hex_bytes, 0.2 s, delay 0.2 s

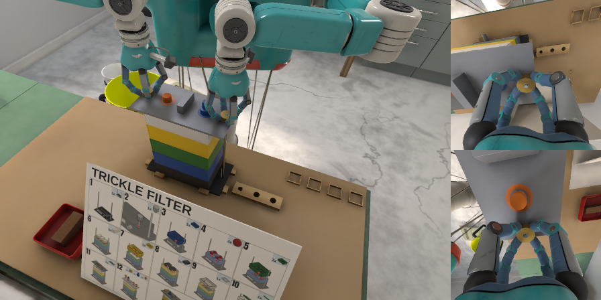R -173 416 539, 1 100 -1, -97 0 -25, 24, tips 0 -19 122, 18 0 123, 0 18 123, -18 0 122. L 23 417 461, -1 100 0, 96 1 26, 24, tips 0 20 123, 19 0 123, 0 -18 123, -19 0 123. Base. Camera 702, 4 76 65, 100 -5 0

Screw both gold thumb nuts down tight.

7FD8037C4800800800EC88007C381B87280084180087283F78F80083D8007FC7C3800800800EA980084281787480083D8007B3821799800825800800800
